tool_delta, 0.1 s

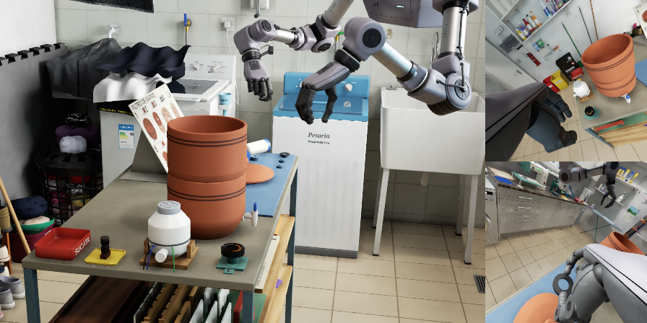R 80 472 2259, 11 99 4, 25 1 -97, 18, tips 16 23 108, 23 69 110, 5 44 65, -12 41 58, -27 39 52. L 183 368 1573, 0 100 0, 100 0 8, 24, tips 15 -27 125, 22 -67 126, 5 -67 125, -13 -66 121, -32 -68 109. Base. Camera 754, 1 29 96, 100 -2 0

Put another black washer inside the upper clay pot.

R498518459500503493485t501505499i500496499m500499500r500500501l500500500 L500500500i500499500m500499500r500500500l500500500 B500500500
